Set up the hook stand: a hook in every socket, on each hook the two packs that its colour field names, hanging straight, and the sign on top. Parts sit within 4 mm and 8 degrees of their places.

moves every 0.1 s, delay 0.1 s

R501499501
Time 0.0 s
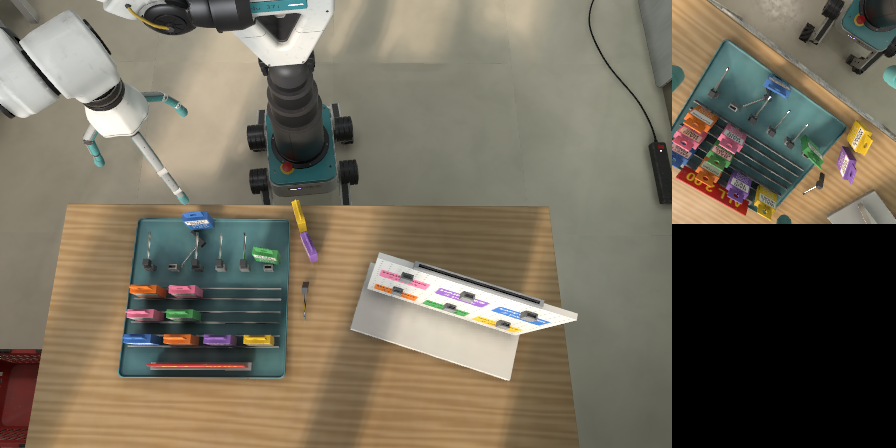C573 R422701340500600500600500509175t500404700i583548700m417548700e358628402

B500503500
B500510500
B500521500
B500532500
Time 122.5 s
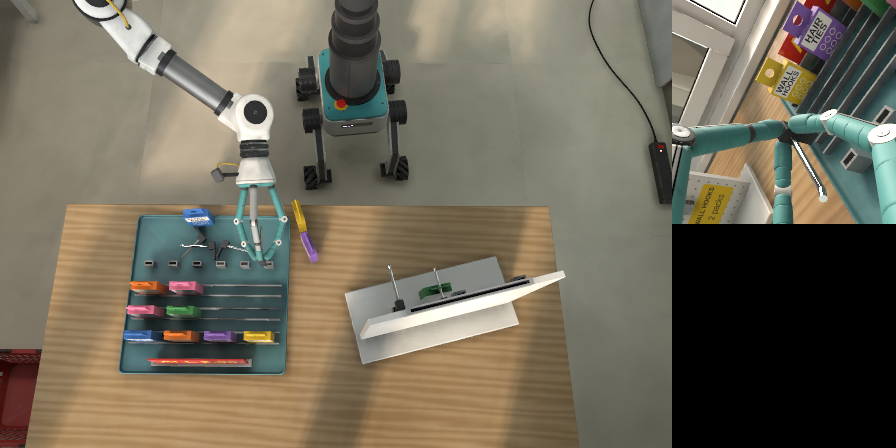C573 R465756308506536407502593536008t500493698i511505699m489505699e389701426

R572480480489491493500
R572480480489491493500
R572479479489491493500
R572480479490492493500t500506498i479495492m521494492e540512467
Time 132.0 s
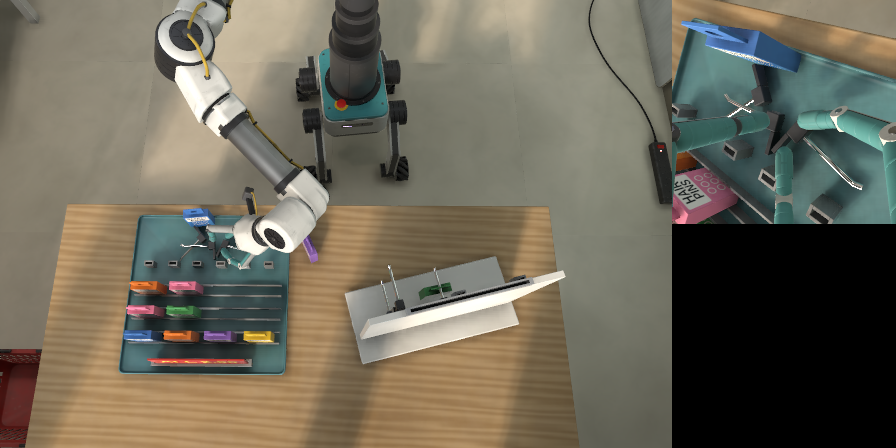C573 R437777322442580513578560482028t500479699i518510700m483510700e435694390

R501510502500500500500
hold
hold
R501499501
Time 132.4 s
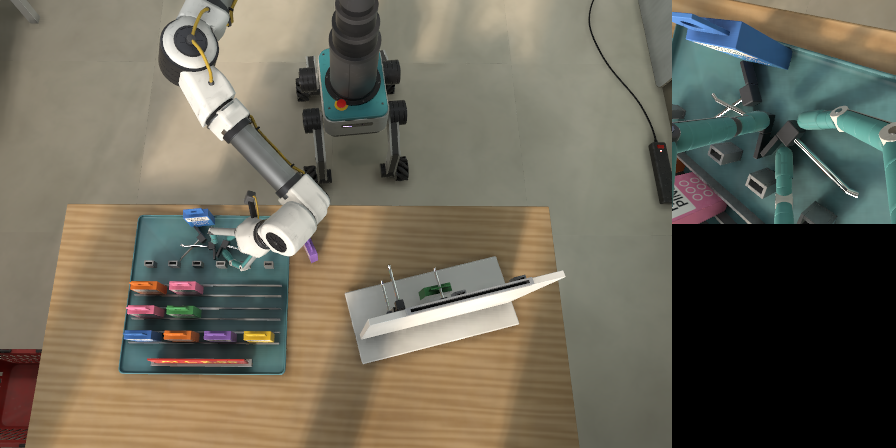C573 R437780322442580513578560483028t500479699i518510700m483510700e435695390

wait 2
Rt500504500i495498500m504497500
hold
Rt500504500i495497500m504497500
Rt500504500i499500500m501500500
Rt500504500
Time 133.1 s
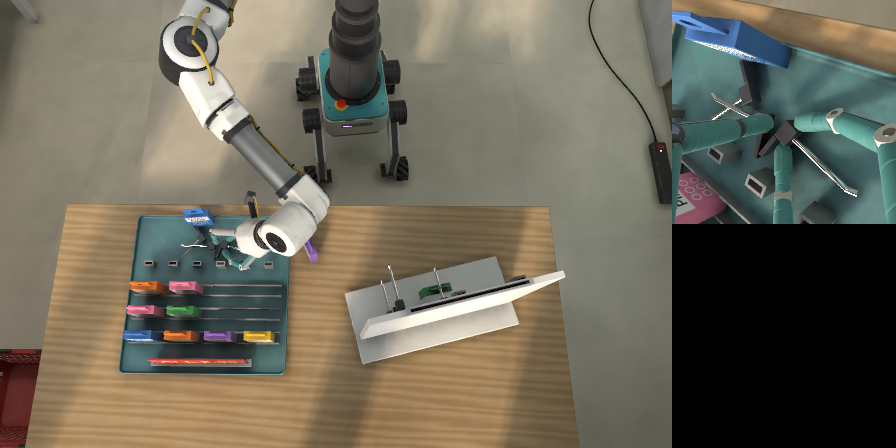C573 R437780322442580513578559483021t500483699i514508700m485508700e435695390

Rt500504500
Rt500504500
Rt500504500
Rt500504500
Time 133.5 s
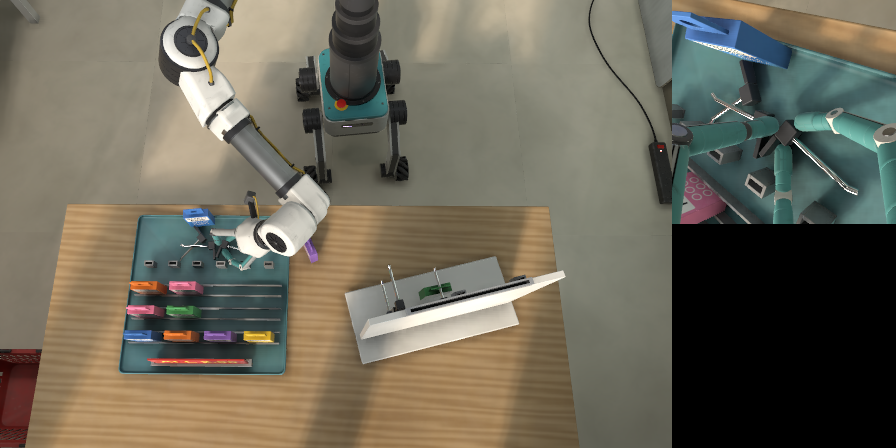C573 R437780322442580513578559483018t500489699i515508700m485508700e435695390

Rt500504500
Rt500501500i497499499m503499499
Rt500506497i489494496m511494496
hold
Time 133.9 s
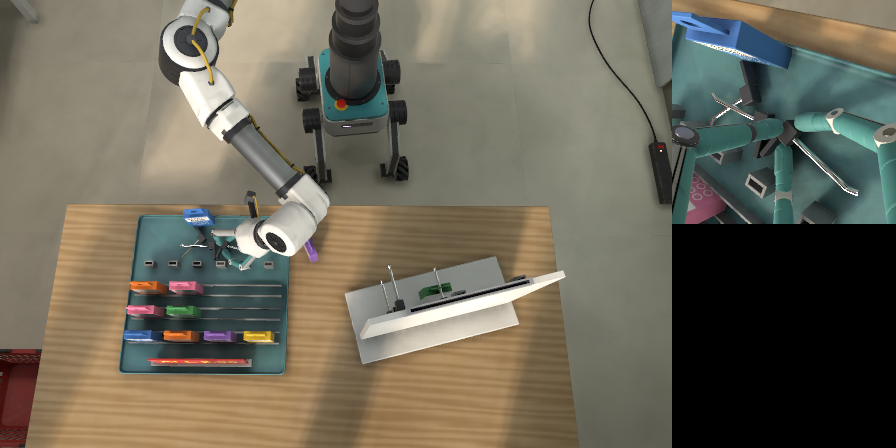C573 R437780322442580513578560483015t500492699i514508700m485508700e435695390

Rt500506498i488494496m512495496
Rt500505499i486494496m513495496
Rt500506498i485494494m514495495
Rt500507498i483493494m516494495
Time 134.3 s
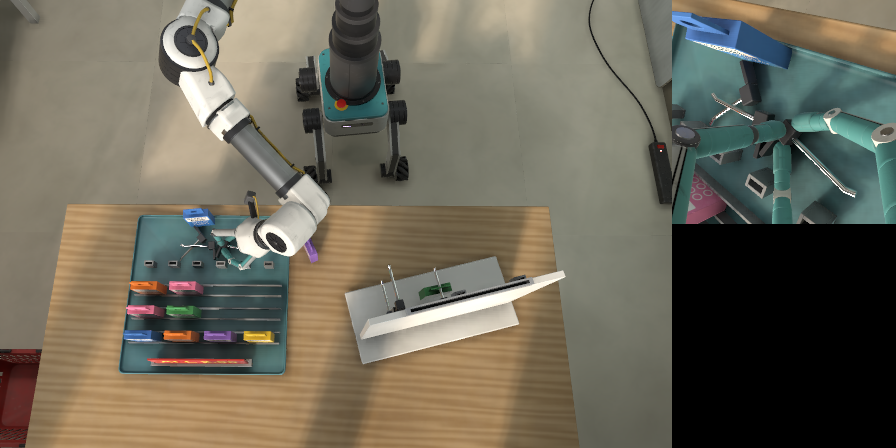C573 R437780322442580513578560483010t500495698i513506700m487506699e435695390

Rt500508497i482493493m517494494
R501497501t500509496i481492492m519493493
R501488501t500510496i479491492m520493493
R502476501499500499500t500511496i477491491m521492492
R508457502497501495500i476490490m523491491e490477505
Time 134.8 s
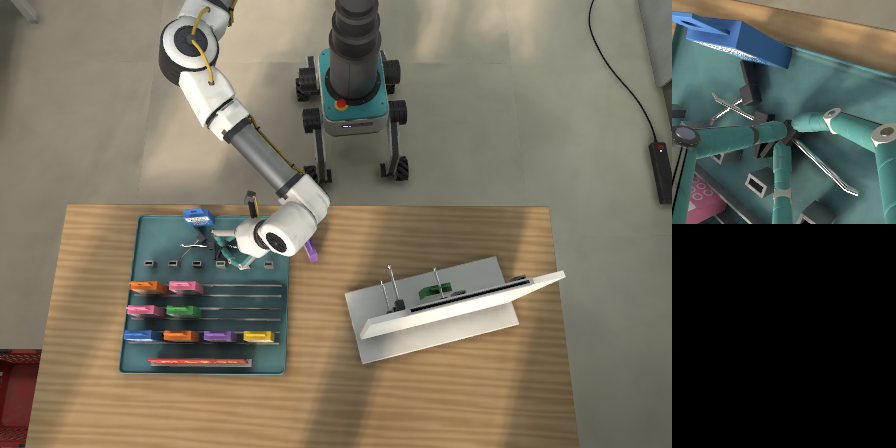C573 R437779322442580513578560483009t500496698i513506699m487506699e435695390

R517444504494503490500t500512495i474489489m524491490e484469509
R531437505490506483500t500513494i473489488m526490489e478467513
R543438506486510477500e475470515
R554445506482516475500e477475515
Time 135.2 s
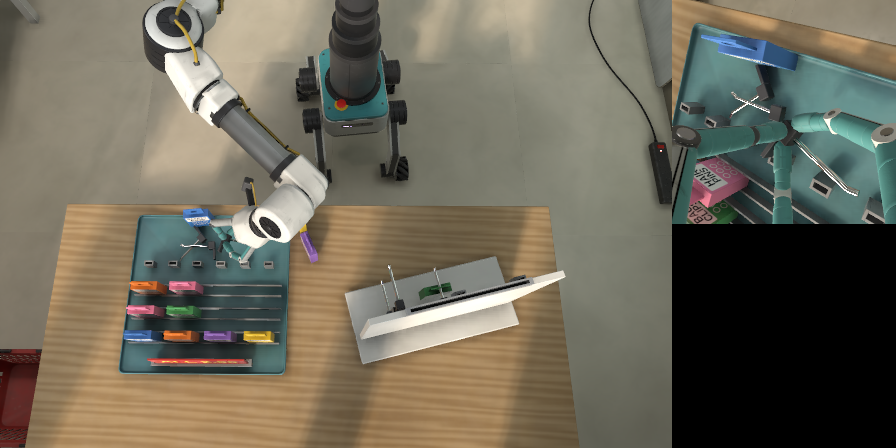C573 R442764322450586509583550477009t500496697i513507699m487506699e430686393

R561452506480521476500
R568466506479525478500
R573479506479527479500
R574499506480527480500t500513495i473490488m527491489e496505501
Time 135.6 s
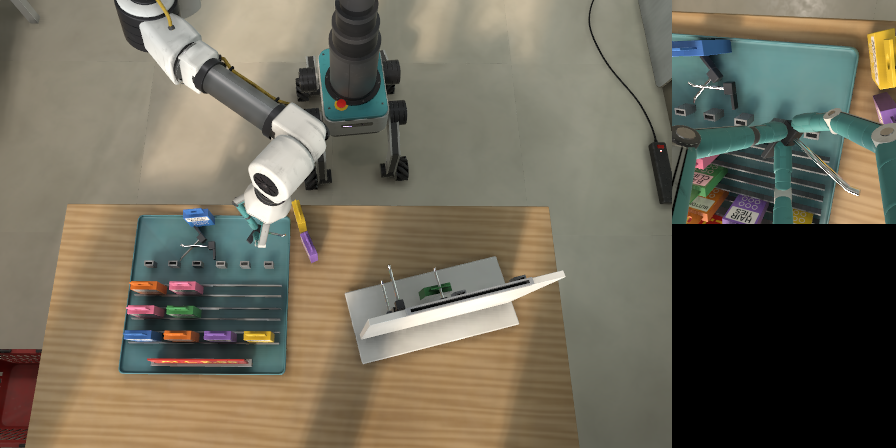C573 R463748322476597495585518451009t500496697i513507699m487506699e423678398

R573514506480526480500
R568531506479524480500
R562543505478522479500
R552552504478519479500
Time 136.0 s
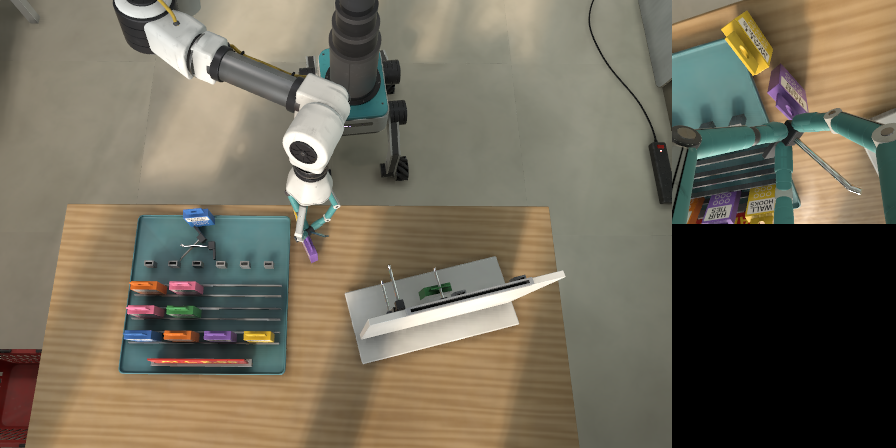C573 R489751322494597476566486427009t500497697i513507699m488507699e422681398

R543556504479515480500t500512495i472491488
R529555504484510485500e491545504
R518549504489505490500e494537504
R508539502
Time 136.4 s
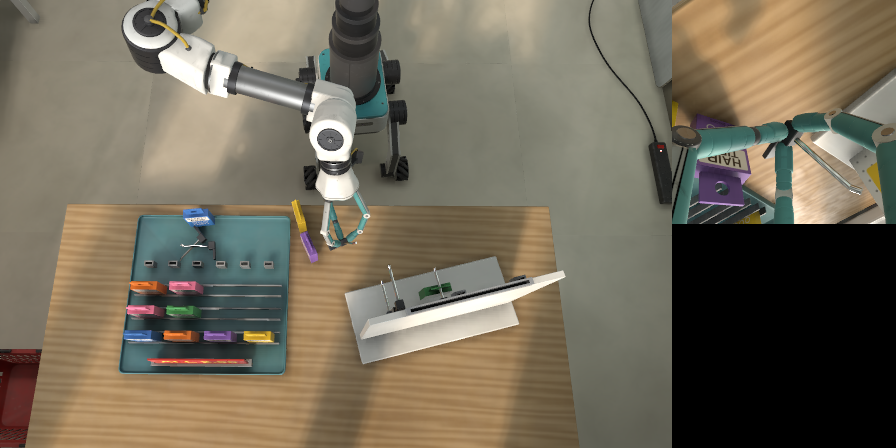C573 R505769321507588453545455423009t500497697i513507699m488507699e419696398

R504530502
R501518501t500511496i471491488
hold
hold
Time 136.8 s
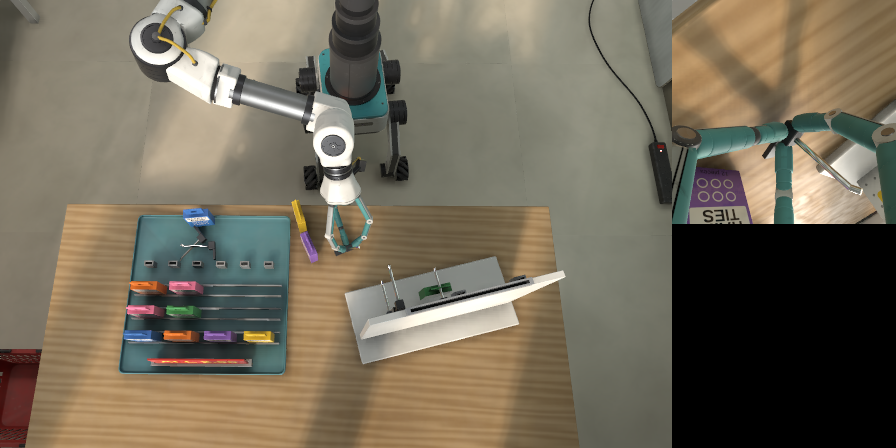C573 R507780322510585449542450424009t500497697i513507699m488507699e419703398

hold
R500499501500500499500
R500500501500500497500
R499500501501500494500
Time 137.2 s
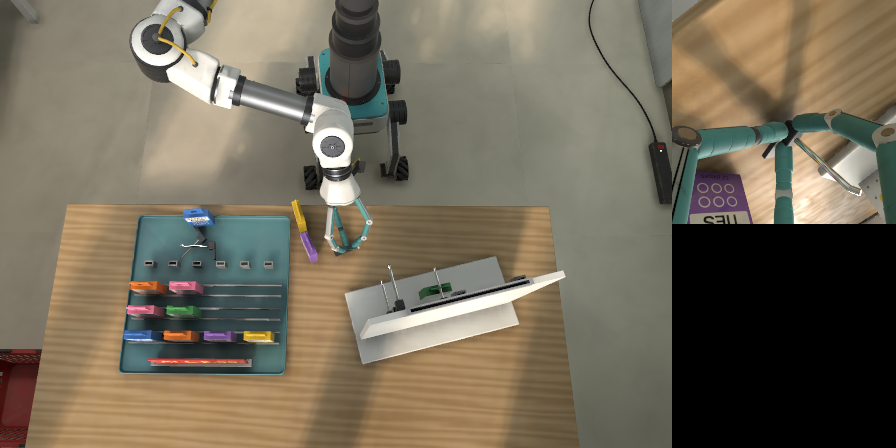C573 R507781321510585449542450424009t500497697i513507699m488507699e419704398

R499501500t500510496i470492488m527491489
R500501500
R501501501500500499500
R501501501
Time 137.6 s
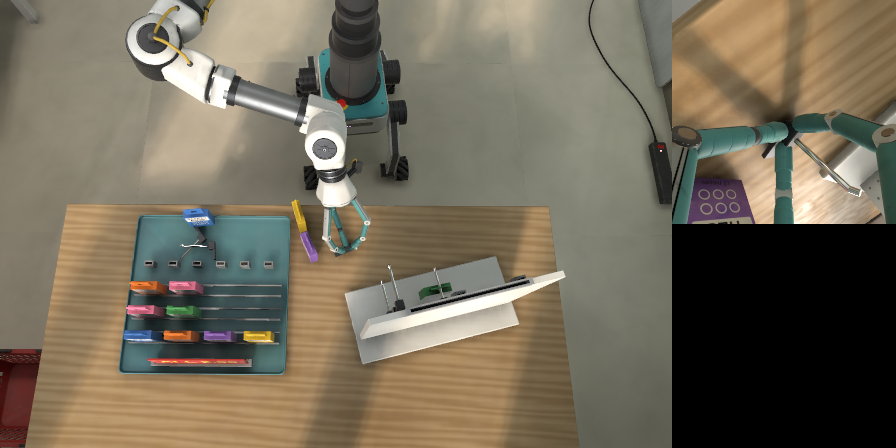C573 R507782321515585450539448424009t500497697i513508699m488507699e417705400

R501501501
R501502501t500509497m528492489
R501502501
R501499501
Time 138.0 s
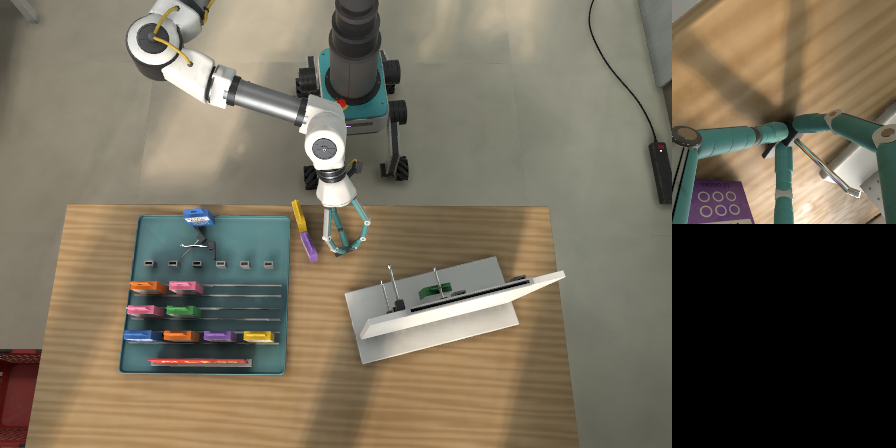C573 R507782321515585449539448424009t500497698i513508699m488507699e416705400

hold
hold
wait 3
Rt500505498i481495493m518495494
Rt500501500i497499499m503499499
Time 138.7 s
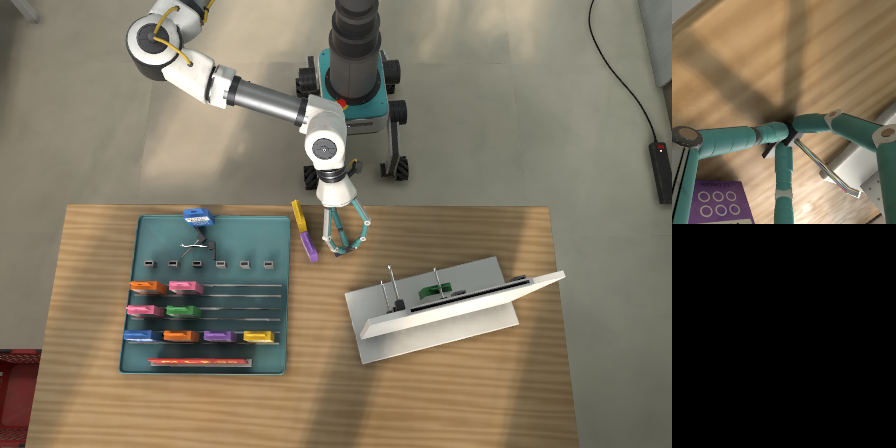C573 R507782321515585450539448424009t500497698i513508699m488507699e416705400

Rt500499500i501500500m499500500
Rt500498500i501501500m499501500
Rt500497500i501501500m499501500
Rt500497500i501501500m499502500
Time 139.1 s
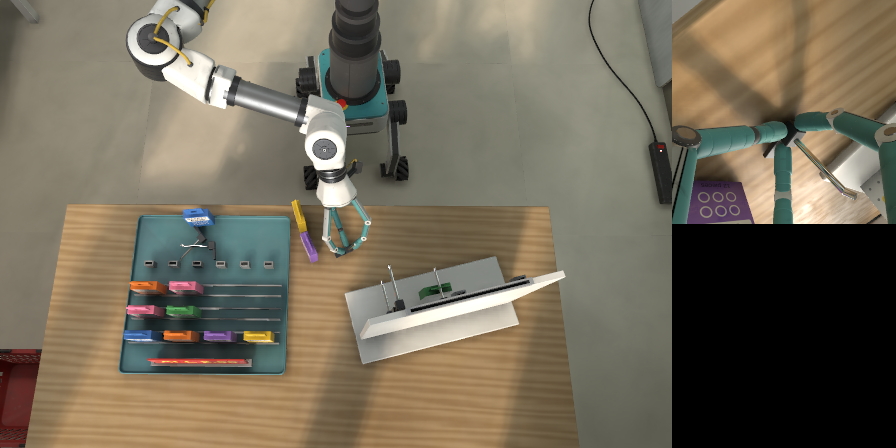C573 R507782321515585450539448424013t500496698i515509700m485508700e416705400

Rt500488501i506504500m494504500
Rt500487501m494504500
Rt500486502i503502500m496502500
Rt500487503i499499500m501500500
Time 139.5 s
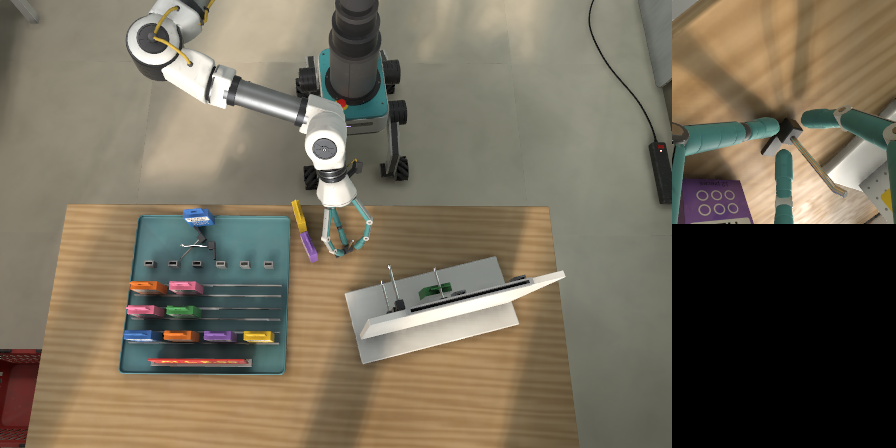C573 R507781321515585449539448424027t500488697i520512700m480512700e417705400

Rt500487503i497498500m503499500
Rt500486503
Rt500486503m501499500
Rt500485503
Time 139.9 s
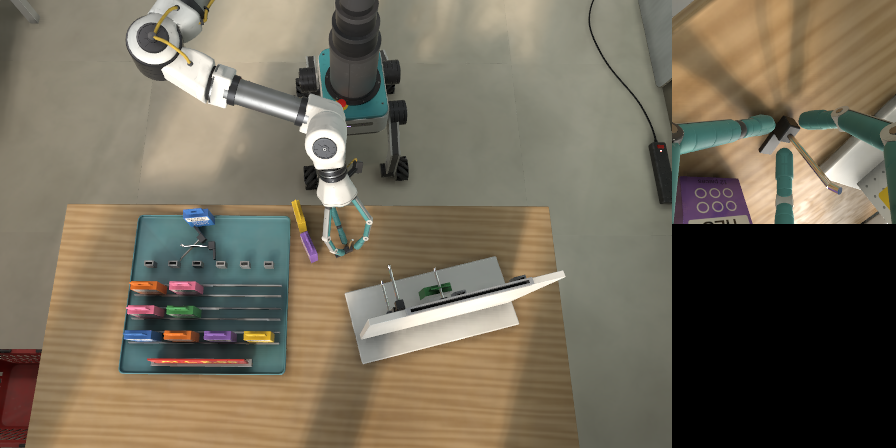C573 R508781321515585449539448424026t500484698i518510700m482511700e417705400

Rt500485504
Rt500485504
Rt500484504
R500500500504498504500t500484504
R502494498509494508500t500483504
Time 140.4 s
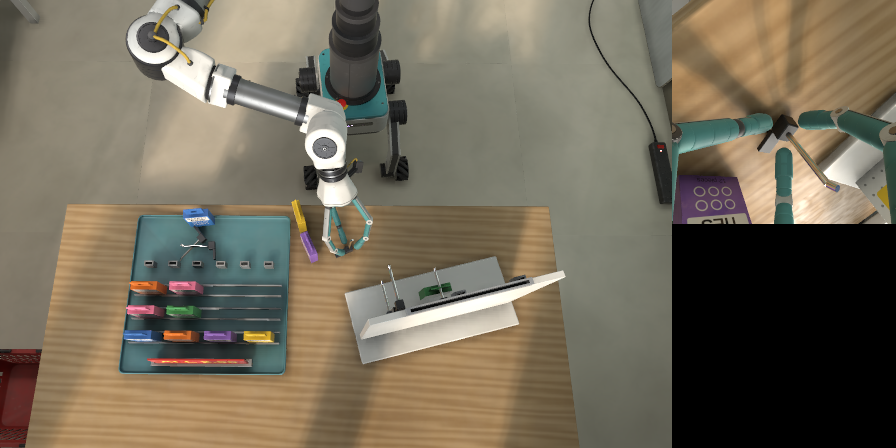C573 R508780321515585449539448424027t500482698i518510700m482510700e417705400

R504493494517490515500
R506496492525488521500
R508498491530495522500
R510499492530505521500t500495501
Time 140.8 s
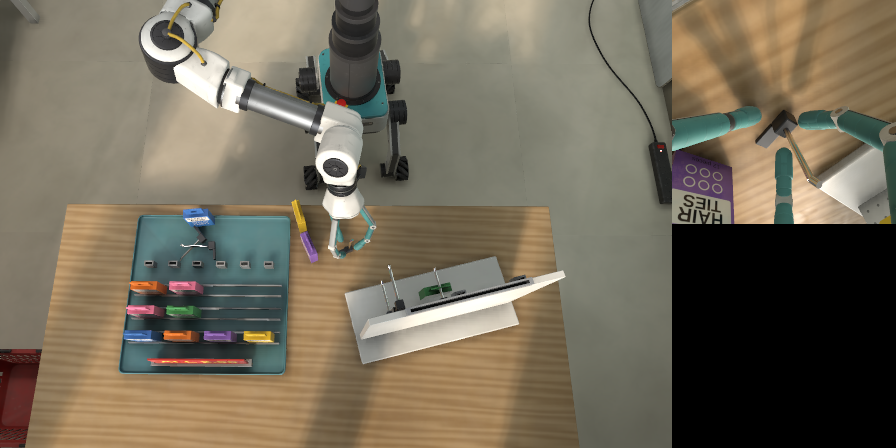C573 R508780320504595469554472421035t500470701i518510700m482510700e426698394

R509498496521519514500t500499500
R506496499510532506500t500508498e548497488
R502496501500540501500t500511498
R500497501496544498500t500509498
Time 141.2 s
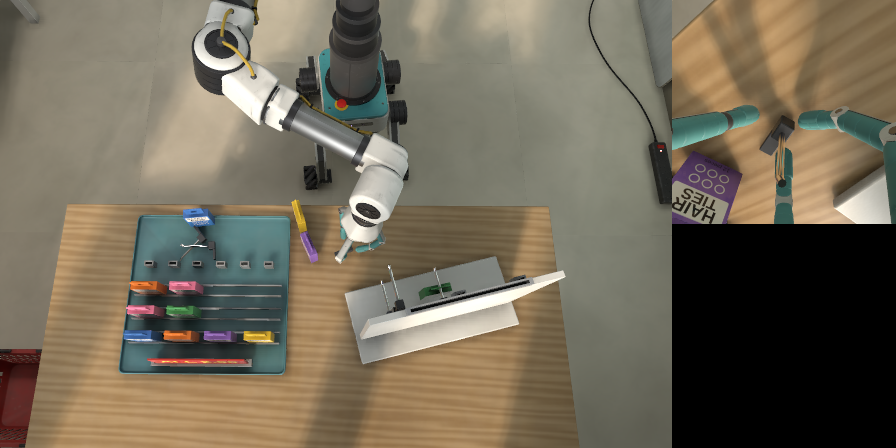C573 R509780319486599494536499407034t500472701i518510700m482510700e450694386

R500499501494544498500t500505499
R500499501493544498500e503502499
R500499501493544498500
R501498501493544497500
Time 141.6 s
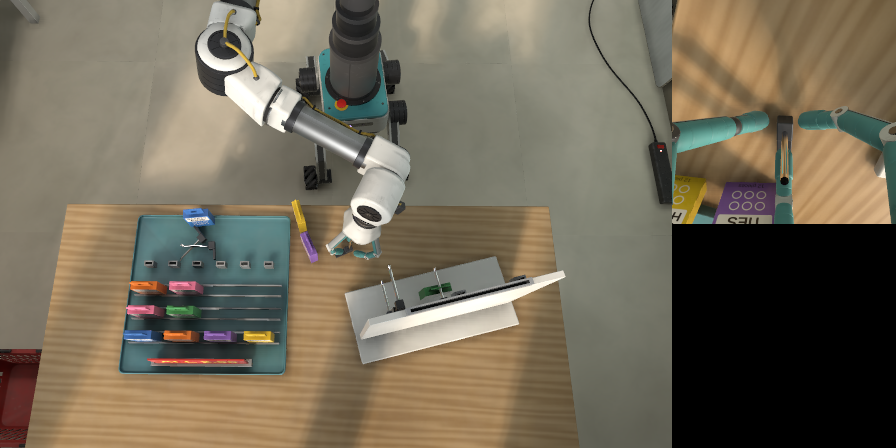C573 R509780319485599494485492401029t500479700i518510700m482510700e452694386

R501499501493545497500
R501499501493545497500e501502500
R501500501494544497500
R501501501494541497500
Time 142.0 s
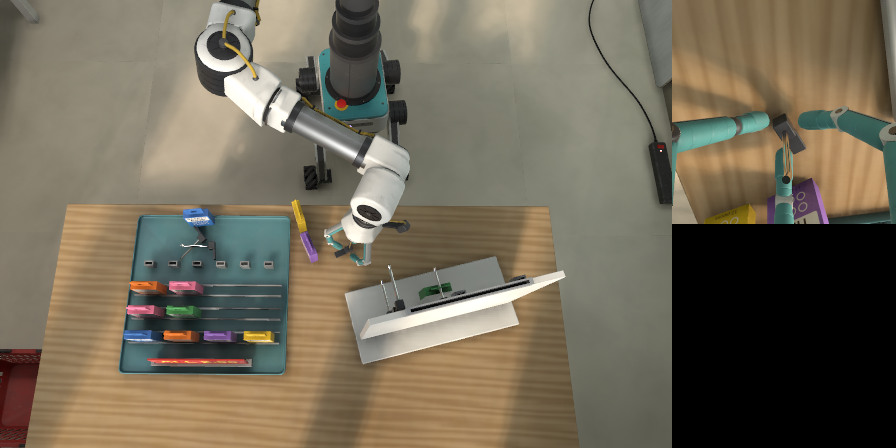C573 R509780319486599494437486423029t500479700i518510700m482510700e452695386

R501503501495536498500
R500505501496529499500
R501503502497519499500e502502499
R501501502
